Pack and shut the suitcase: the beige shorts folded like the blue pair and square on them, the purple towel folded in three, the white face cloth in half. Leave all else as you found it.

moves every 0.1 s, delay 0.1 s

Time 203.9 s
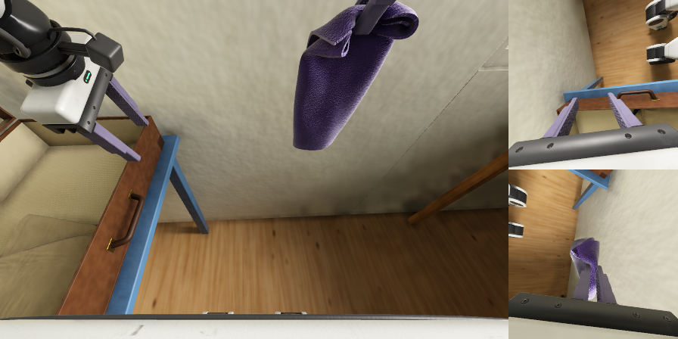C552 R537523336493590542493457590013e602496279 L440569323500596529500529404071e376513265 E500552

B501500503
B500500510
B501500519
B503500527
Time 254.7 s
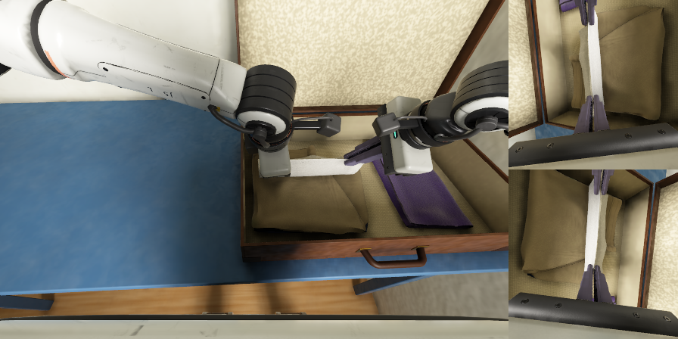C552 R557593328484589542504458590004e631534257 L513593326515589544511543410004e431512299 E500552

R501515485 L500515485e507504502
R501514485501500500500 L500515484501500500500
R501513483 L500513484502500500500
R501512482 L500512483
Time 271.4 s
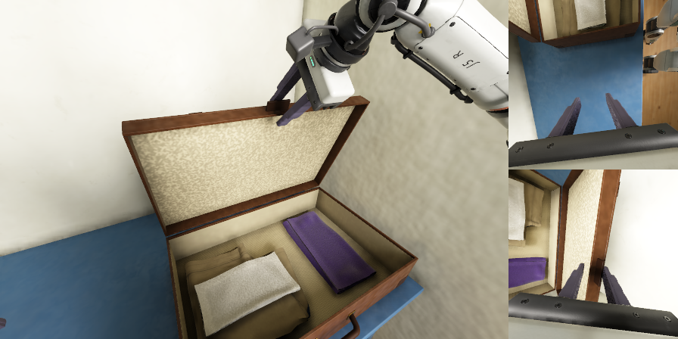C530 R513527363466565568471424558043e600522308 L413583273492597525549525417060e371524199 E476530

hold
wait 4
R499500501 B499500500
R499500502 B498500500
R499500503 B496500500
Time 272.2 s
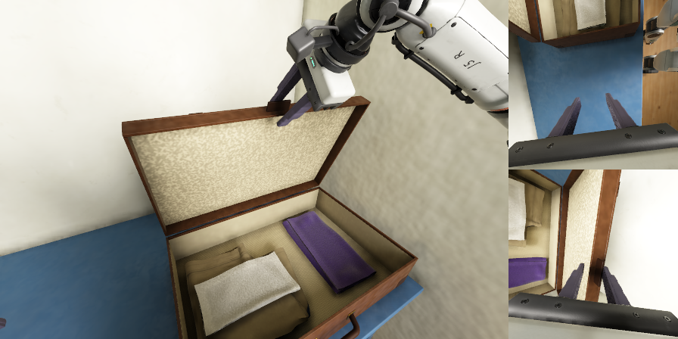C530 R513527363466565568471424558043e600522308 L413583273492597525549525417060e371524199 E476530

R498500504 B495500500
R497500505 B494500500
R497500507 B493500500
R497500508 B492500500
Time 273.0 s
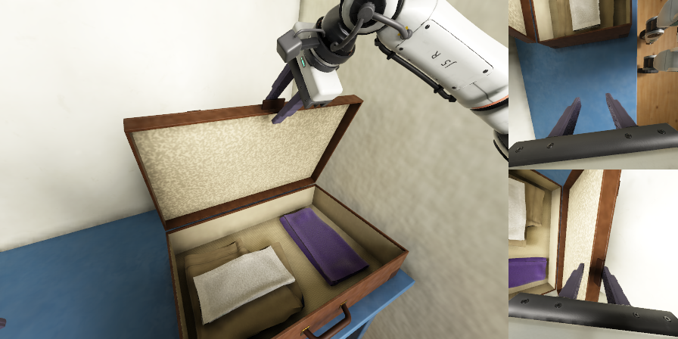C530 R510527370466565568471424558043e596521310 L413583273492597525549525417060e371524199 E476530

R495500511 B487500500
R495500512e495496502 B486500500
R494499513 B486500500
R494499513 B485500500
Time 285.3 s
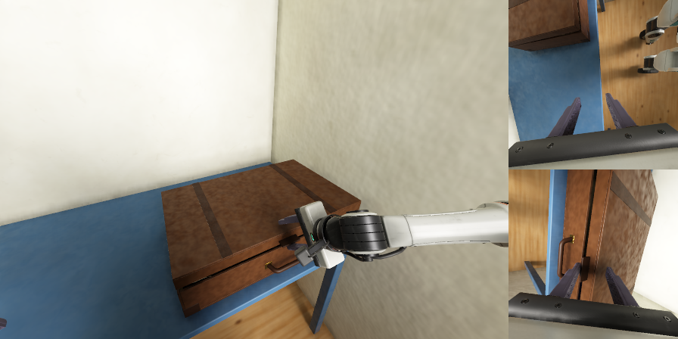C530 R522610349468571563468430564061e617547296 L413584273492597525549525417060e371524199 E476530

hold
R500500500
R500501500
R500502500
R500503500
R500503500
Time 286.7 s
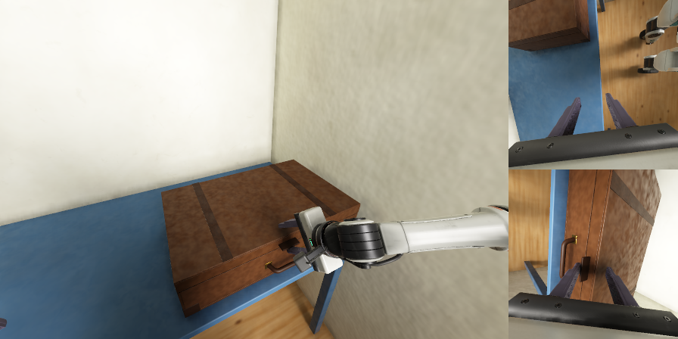C530 R522614349469571564469429563061e616549297 L413584273492597525549525417060e371524199 E476530

R500502500
R500503500
hold
hold
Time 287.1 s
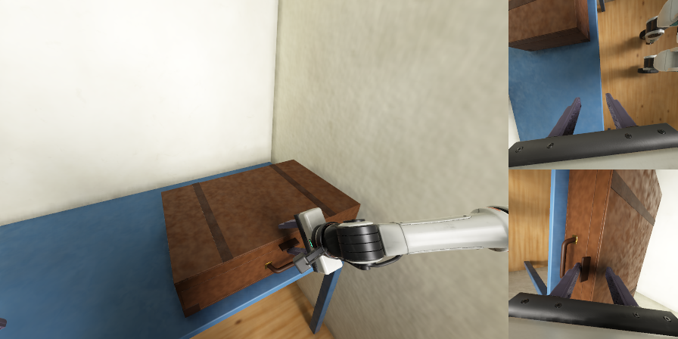C530 R522614349469571564469429563060e616549297 L413584273492597525549525417060e371524199 E476530

hold
hold
R502498495499500500505
R504494490498500499513
R506487489495500498500
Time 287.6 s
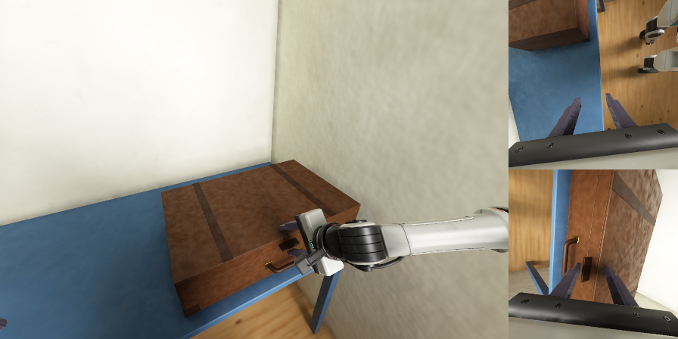C530 R523613346469572563468430564060e617548296 L413584273492597525549525417060e371524199 E476530

R505482489492500496516
R503479492490500495500
R501478494489500495504
R501477495490500495500e493488509 Le500500500
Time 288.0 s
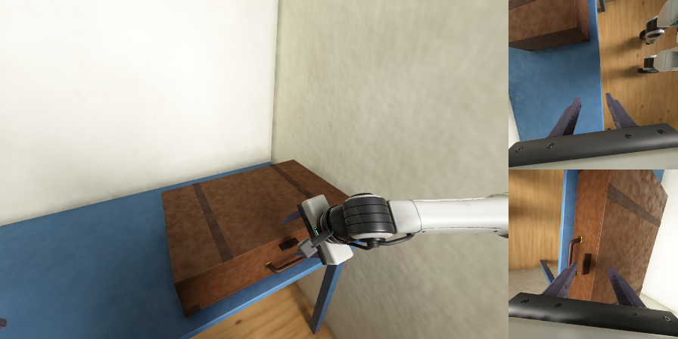C530 R525604343474582552464442573080e616545296 L413584273492597525549525417060e371524199 E476530

R501477494490500495500
R501477493491500496500
R501477492492500496500
R502477492493500496500
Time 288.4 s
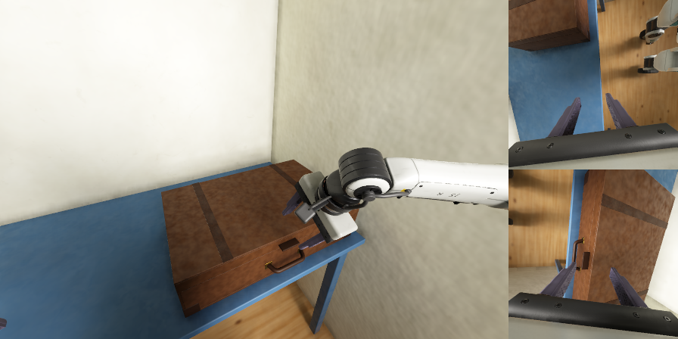C530 R525594340480589540460455580080e613540300 L413584273492597525549525417060e371524199 E476530

R502477492493500497500
R502478492493500497500
R502481492494500497500
R501486494496500497500
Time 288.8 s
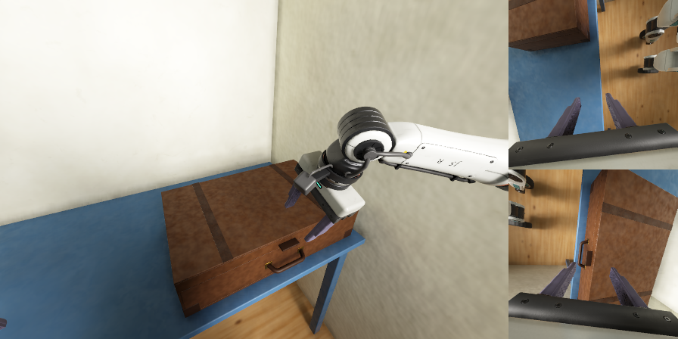C530 R526584336484594531458466584080e609536303 L413584273492597525549525417060e371524199 E476530

R501491496497500498500
R500496498
R500499500
hold
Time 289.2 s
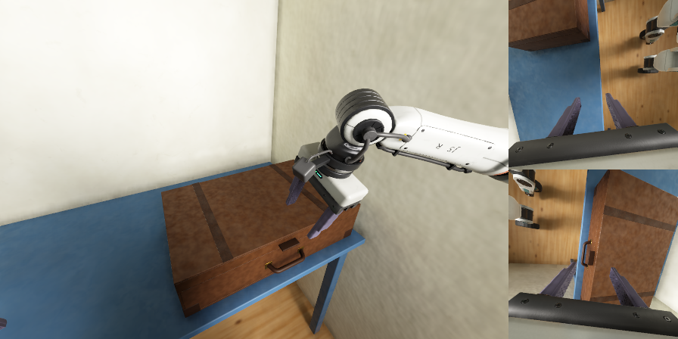C530 R526581335486595528458469585080e608535305 L413584273492597525549525417060e371524199 E476530

hold
hold
hold
hold
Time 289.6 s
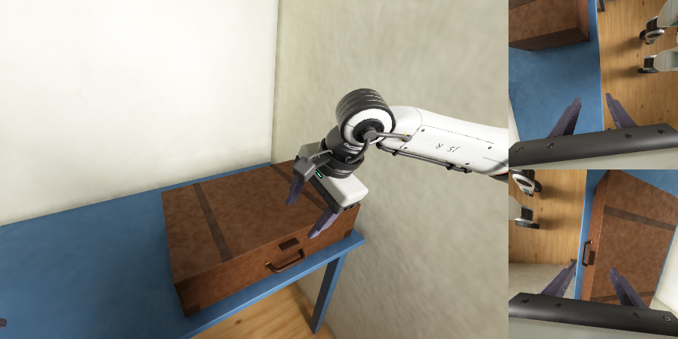C530 R527581335486595528458469585080e608535305 L413584273492597525549525417060e371524199 E476530

hold
hold
hold
hold
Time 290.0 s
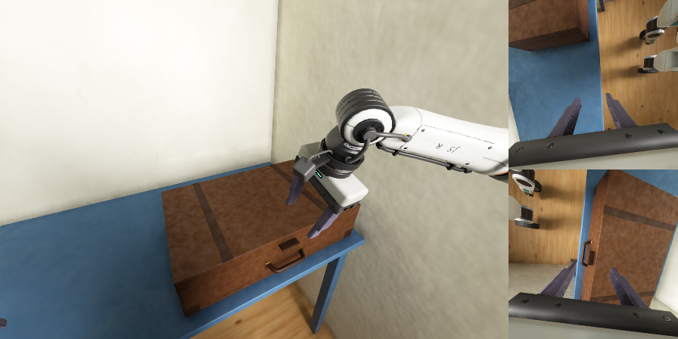C530 R527581335486595528458469585080e608535305 L413584273492597525549525417060e371524199 E476530

done
